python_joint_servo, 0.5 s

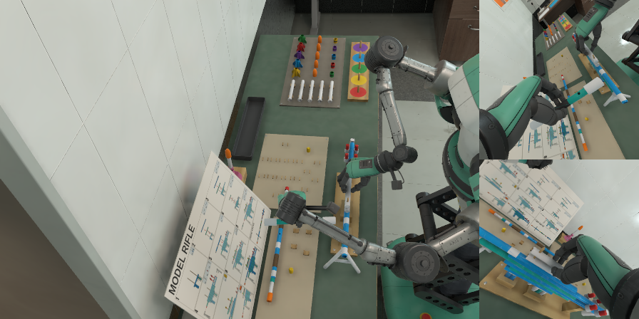R joints 124 15 -111 127 -124 88 -60, 419 29 978, 26 -4 -97, 96 -7 26, 10, tips 16 33 124, 24 59 125, 6 58 126, -9 40 61, -20 38 56. L joints 88 37 -48 63 100 -102 -60, 574 216 1076, 0 1 -100, -1 100 1, 11, tips 15 -31 124, 23 -58 125, 6 -57 126, -9 -40 61, -20 -38 57. Torso joints 239. Base. Camera 540 981 2188, 15 -66 -74, -99 -9 -12
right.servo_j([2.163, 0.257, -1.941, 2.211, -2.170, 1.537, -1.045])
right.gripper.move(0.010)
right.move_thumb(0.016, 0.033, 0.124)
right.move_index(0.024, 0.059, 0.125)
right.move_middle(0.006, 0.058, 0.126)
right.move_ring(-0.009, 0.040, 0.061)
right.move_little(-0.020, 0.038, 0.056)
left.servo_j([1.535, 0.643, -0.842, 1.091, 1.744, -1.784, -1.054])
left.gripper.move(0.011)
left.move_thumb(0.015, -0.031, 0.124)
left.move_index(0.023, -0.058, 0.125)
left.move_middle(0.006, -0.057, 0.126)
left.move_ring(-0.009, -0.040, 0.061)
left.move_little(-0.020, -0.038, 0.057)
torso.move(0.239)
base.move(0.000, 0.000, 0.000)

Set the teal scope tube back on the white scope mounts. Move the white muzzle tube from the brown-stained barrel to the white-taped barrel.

right.servo_j([2.149, 0.248, -1.957, 2.210, -2.190, 1.536, -1.027])
right.gripper.move(0.000)
right.move_thumb(0.017, 0.047, 0.120)
right.move_index(0.023, 0.054, 0.123)
right.move_middle(0.006, 0.051, 0.123)
right.move_little(-0.019, 0.038, 0.057)
left.gripper.move(0.000)
left.move_thumb(0.016, -0.042, 0.121)
left.move_index(0.023, -0.054, 0.124)
left.move_middle(0.006, -0.051, 0.123)
left.move_ring(-0.010, -0.040, 0.060)
left.move_little(-0.020, -0.038, 0.056)
base.move(0.000, 0.000, -0.001)
